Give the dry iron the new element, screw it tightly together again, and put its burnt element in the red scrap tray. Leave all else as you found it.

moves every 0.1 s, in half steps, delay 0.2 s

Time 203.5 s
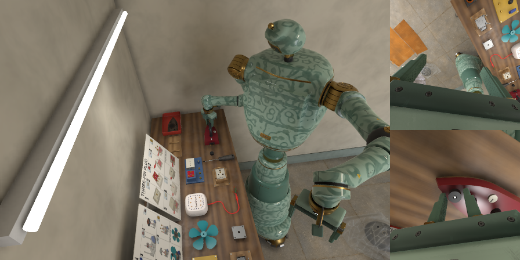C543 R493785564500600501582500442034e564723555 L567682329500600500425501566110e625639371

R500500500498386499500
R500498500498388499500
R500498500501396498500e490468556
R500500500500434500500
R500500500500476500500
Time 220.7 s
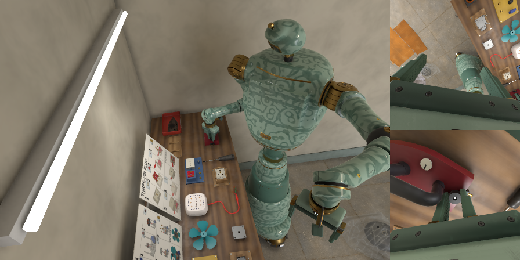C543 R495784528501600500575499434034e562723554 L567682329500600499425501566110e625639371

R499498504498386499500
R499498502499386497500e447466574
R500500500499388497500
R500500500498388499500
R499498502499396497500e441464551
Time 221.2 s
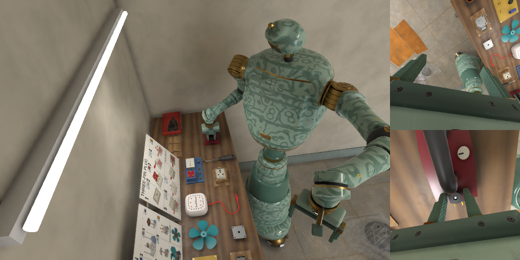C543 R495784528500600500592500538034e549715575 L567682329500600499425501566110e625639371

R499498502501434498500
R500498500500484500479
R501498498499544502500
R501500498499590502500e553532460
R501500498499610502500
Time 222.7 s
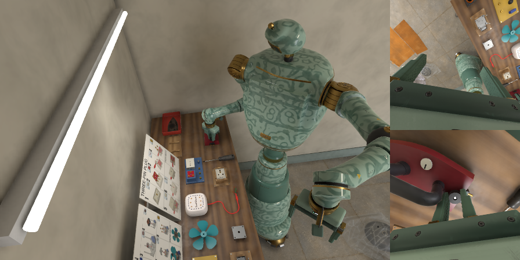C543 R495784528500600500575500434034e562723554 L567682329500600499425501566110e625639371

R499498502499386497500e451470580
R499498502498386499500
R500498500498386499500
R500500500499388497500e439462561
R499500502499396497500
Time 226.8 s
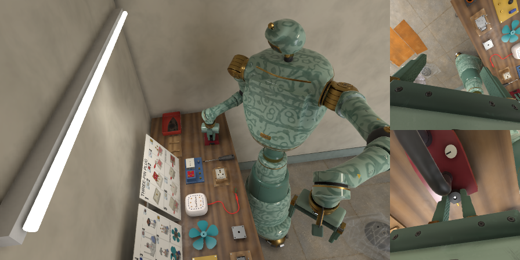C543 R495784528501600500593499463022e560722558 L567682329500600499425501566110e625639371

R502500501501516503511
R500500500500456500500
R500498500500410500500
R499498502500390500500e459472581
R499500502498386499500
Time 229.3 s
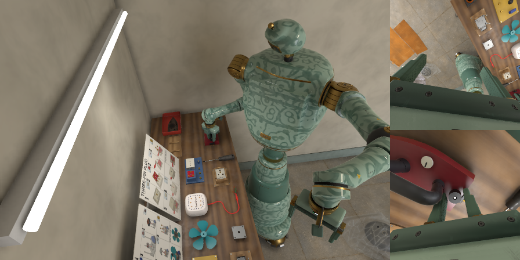C543 R495785528500600500585500447034e559722560 L567682329500600499425501566110e625639371

R499500502499388497500
R500500500499388497500
R500498500499386497500e438462558
R500498500499394497500
R502500501500434500500
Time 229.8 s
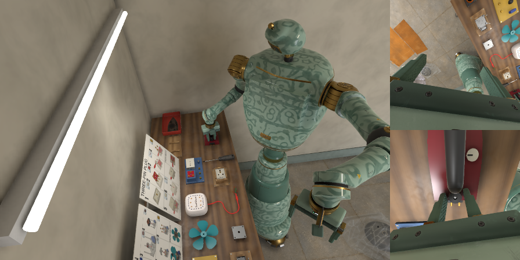C543 R496785528500600500588500547034e544713579 L567682329500600499425501566110e625639371

R500500500500484500479
R500498500500542500500
R500498500499588502500e555532461
R500500500499610502500
R500500500499614502500e565538434
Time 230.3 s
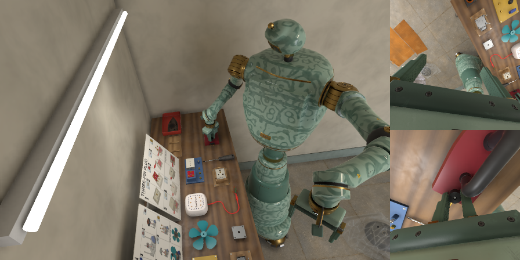C543 R496785528500600500579499562023e545713578 L567682329500600499425501566110e625639371

R500500500499614502500
R500500500499612502500
R500500500501614503500e550530416
R500500500501606503500
R500500500501566503500
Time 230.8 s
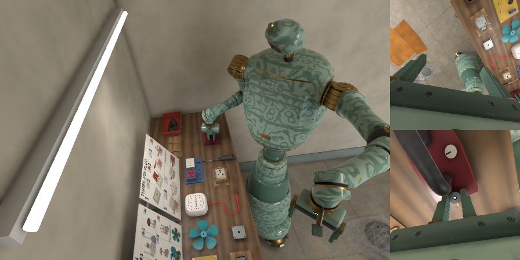C543 R495785528501600500593499463023e560722559 L567682329500600499425501566110e625639371

R500500500501516503511
R500500500499456502500
R500500500500412500500
R499498502500390500500e458474580
R499498502500386500500
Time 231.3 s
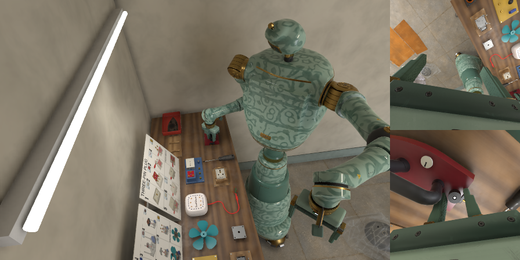C543 R495785528500600500585500448034e559722560 L567682329500600499425501566110e625639371

R500500500499388497500
R500500500499388497500e440464565
R500498500499388497500
R502498501501396498500
R501500503500434500500
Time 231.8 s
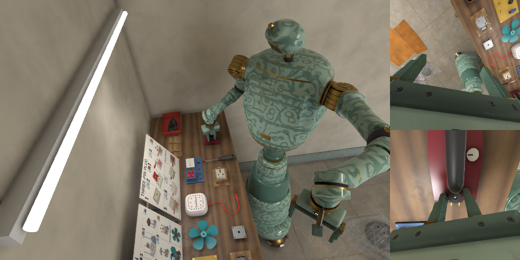C543 R495785528500600500588500547034e544713579 L567682329500600499425501566110e625639371

R500500500498476499500
hold
hold
hold
R500500500500546500479e534520476
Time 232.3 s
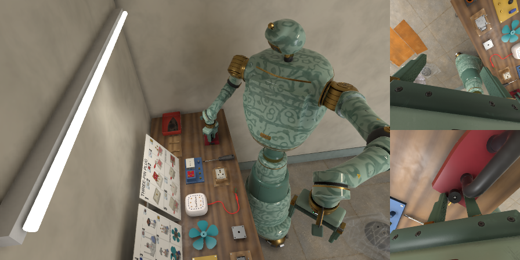C543 R496785528500600500563500578034e539709583 L567682329500600499425501566110e625639371

R500500500499592502500
R500500500501612503500e568540444
R500500500501614503500
R500500500499614502500e561536429
R500500500499614502500
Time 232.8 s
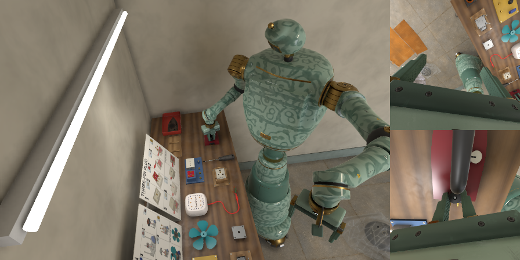C543 R495785528500600500600500504023e551717572 L567682329500600499425501566110e625639371

R500500500501614503500
R500500500501606503500
R500500500501568503500
R500500500501518503511
R500500500499458502500e491492529
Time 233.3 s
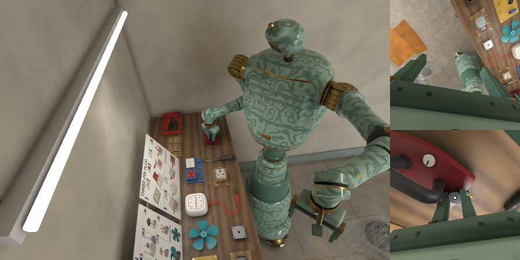C543 R495785528501600500572499431023e562724553 L567682329500600499425501566110e625639371

R500500500499410502500
R499498502500390500500
R499498502501386498500
R499500502501386498500e444466571
R500500500499388497500
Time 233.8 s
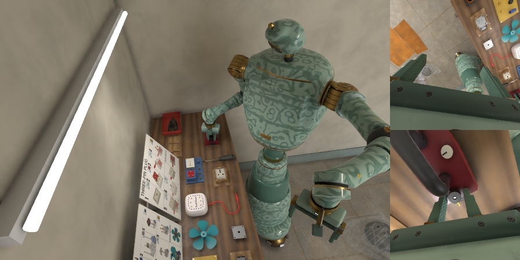C543 R495785528500600501600500508034e554718569 L567682329500600499425501566110e625639371

R500498500499388497500
R500498500499394497500e440464548
R500500500498434499500
R500500500498484499479
R500498500500544500500
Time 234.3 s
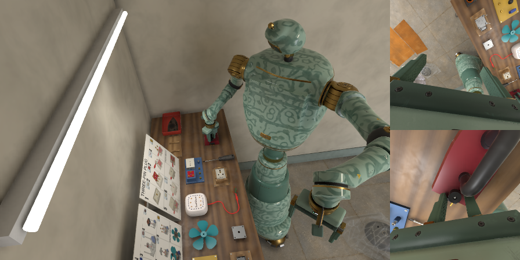C543 R496785528500600500564500577034e539710582 L567682329500600499425501566110e625639371

R500498500499590502500e552532462
R500498500501610503500
R500498500501614503500e564538436
R500498500499612502500
R501500498499612502500e556532423
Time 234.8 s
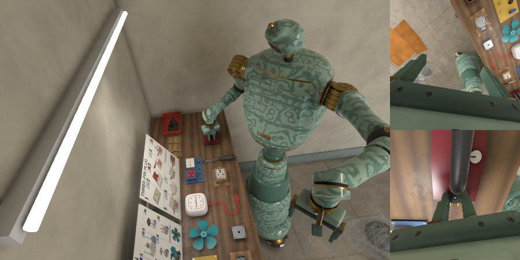C543 R495785528500600500599500514023e551717572 L567682329500600499425501566110e625639371

R501500498499612502500
R501500498501606503500
R501500498501566503500
R500500500501518503511
R500500500499458502500
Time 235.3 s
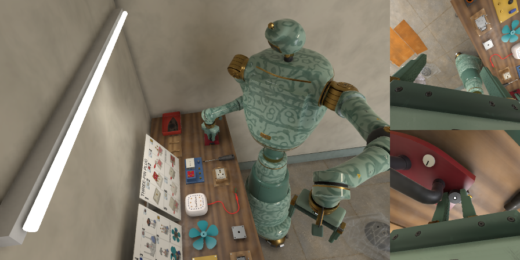C543 R495785528501600500572499431023e562723553 L567682329500600499425501566110e625639371

R500498500499410502500e471480566
R499498502500388500500
R499500502501388498500
R500500500499388497500e443466573
R500498500499388497500
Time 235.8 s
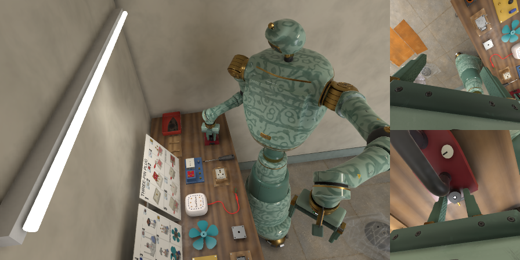C543 R495785528500600501600500497034e554718569 L567682329500600499425501566110e625639371

R500498500499388497500e438462558
R502500501499394497500
R502500501500434500500
R500498500500484500479
R500498500500544500500e528516481
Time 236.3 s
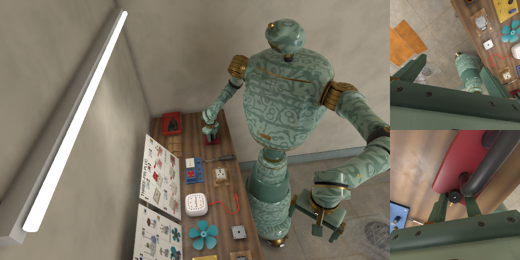C543 R496785528500600500564500577034e539709583 L567682329500600499425501566110e625639371

R500500500499590502500
R500500500499610502500e564538447
R500500500499612502500
R500500500499612502500e560536430
R500500500499614502500
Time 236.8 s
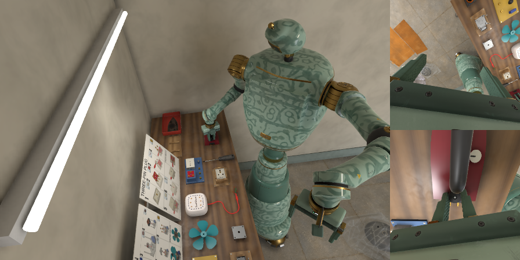C543 R495785528500600500600500504023e551716572 L567682329500600499425501566110e625639371

R500500500501614503500
R500502500501604503500e541526417
R500502500501564503500
R500502500499516502511
R500500500500458500500
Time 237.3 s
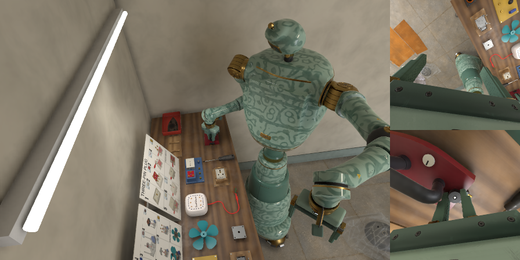C543 R495785528501600500572500430023e562724553 L567682329500600499425501566110e625639371

R500500500500410500500
R499500502500390500500
R500500500498386499500
R500498500499386497500e446466572
R500498500499388497500
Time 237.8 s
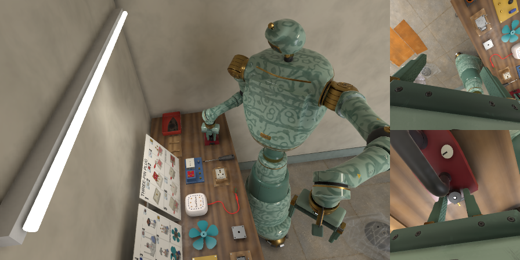C543 R495785528500600500600500508034e553718570 L567682329500600499425501566110e625639371

R500498500499388497500
R500498500499396497500e440462548
R499500502500434500500
R500500500500482500479
R502500501500534500500
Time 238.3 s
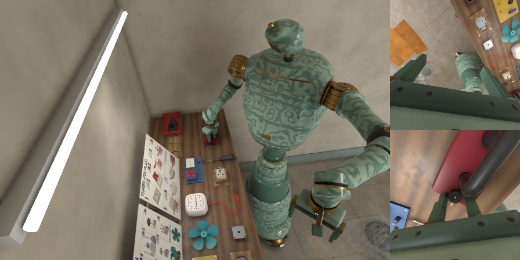C543 R495785528500600501564500577034e539709582 L567682329500600499425501566110e625639371

R500500500499572502500e545526470
R500502500499588502500
R500504500499590502500
R500504500499590502500e551532449
R500506500499590502500
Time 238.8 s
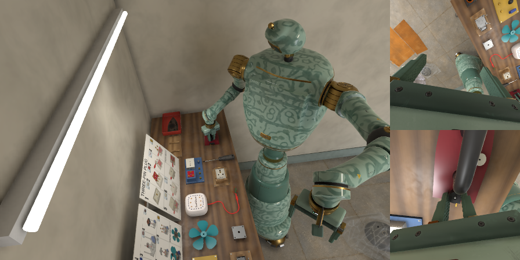C543 R495785528500600500595500530023e548715575 L567682329500600499425501566110e625639371

R500506500499590502500
R500508500500584500500
R500508500500554500500e525516456
hold
hold
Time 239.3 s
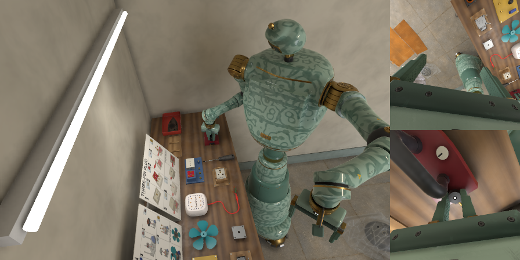C543 R495785528500600500591500460023e558721561 L567682329500600499425501566110e625639371

hold
R500508500501544503500
R502508501501582503500
R502508501499564502500
R502508501500526500500
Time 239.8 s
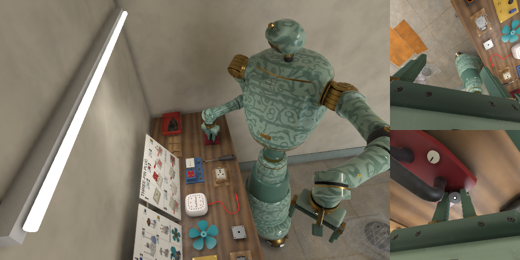C543 R495785528500600500571500430023e562723555 L567682329500600499425501566110e625639371

hold
hold
R502504501
R502500501500502500511
hold
hold
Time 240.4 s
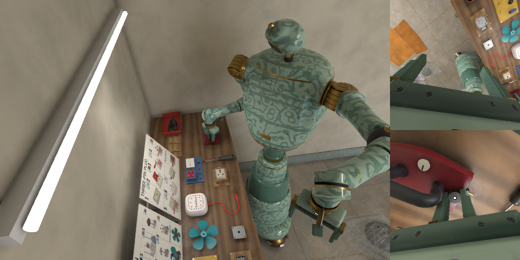C543 R495785528500600500568500427022e563724552 L567682329500600499425501566110e625639371

hold
R500498500500494500500
R498498499500454500500
R498498499501412498500
R499500502501392498500e456476578
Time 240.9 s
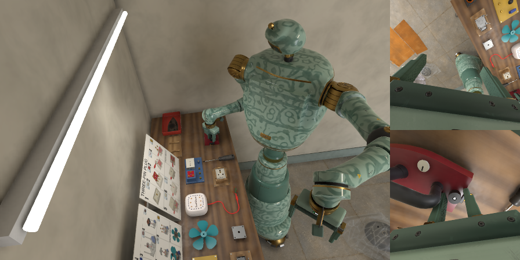C543 R495785528500600500571500430033e562723555 L567682329500600499425501566110e625639371

R499500502499396497500
R500500500499432497500
hold
hold
hold
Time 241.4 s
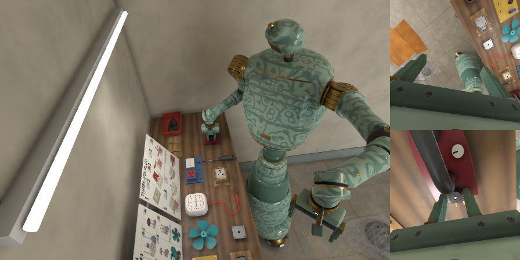C543 R495785528500600501600500501033e553718570 L567682329500600499425501566110e625639371

R499498502499500502467
hold
R500500500
hold
R500502500
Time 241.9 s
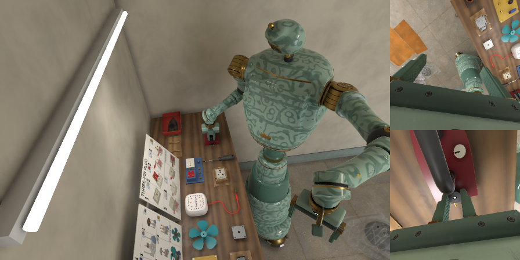C543 R495785528500600500600500500023e553718570 L567682329500600499425501566110e625639371

R500506500
R500508500500518500500
R500510500500552500500
R500510500500558500500e529518455
R502508501500534500500
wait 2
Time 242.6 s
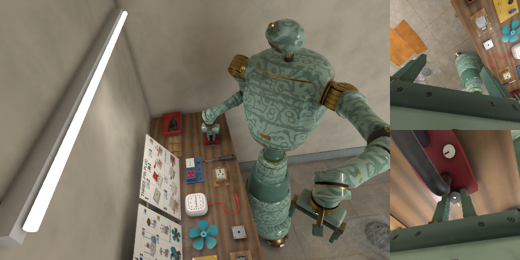C543 R495785528500600501596500474023e557720564 L567682329500600499425501566110e625639371

R502508501498506499500
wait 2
R502504501
R502500501500504500510
R502500501500504500509
hold
